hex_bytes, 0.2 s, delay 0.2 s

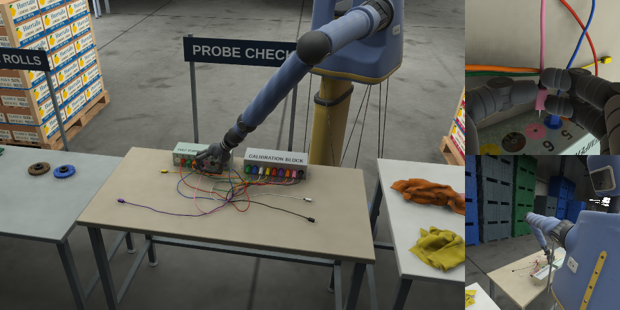R -143 1083 1573, -60 79 13, -79 -61 11, 3, tips 0 -16 159, 15 7 161, -15 13 160. Base. Camera 1123, 0 54 84, 100 0 0

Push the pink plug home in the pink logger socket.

7787EE80280A81B838FFF800800800800800800800800800800800800
